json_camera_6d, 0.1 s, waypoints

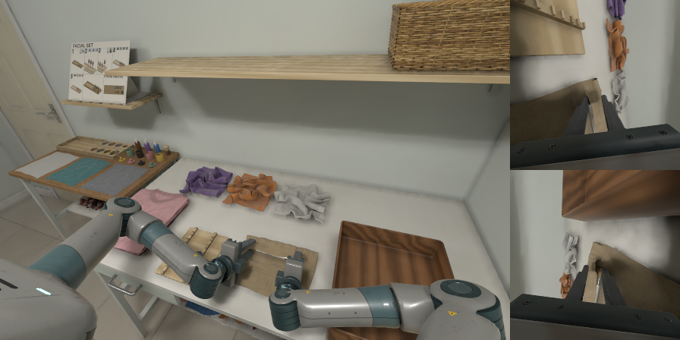R 142 302 803, 27 -7 96, -12 99 11, 32. L -15 277 861, 44 -4 90, 12 -99 -11, 32. Base. Camera 1533, -7 -84 -54
{"right": {"position": [0.142, 0.302, 0.803], "rotation": [0.954, 0.148, -0.260, -0.123, 0.986, 0.110], "gripper": 0.032}, "left": {"position": [-0.015, 0.277, 0.861], "rotation": [-0.892, -0.154, 0.425, 0.121, -0.987, -0.105], "gripper": 0.032}, "base": [0.000, 0.000, 0.000]}

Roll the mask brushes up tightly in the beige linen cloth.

{"right": {"position": [0.152, 0.306, 0.795], "rotation": [0.954, 0.147, -0.262, -0.122, 0.986, 0.110], "gripper": 0.032}, "left": {"position": [-0.025, 0.278, 0.862], "rotation": [-0.892, -0.150, 0.427, 0.119, -0.988, -0.098], "gripper": 0.032}, "base": [0.000, 0.000, 0.000]}
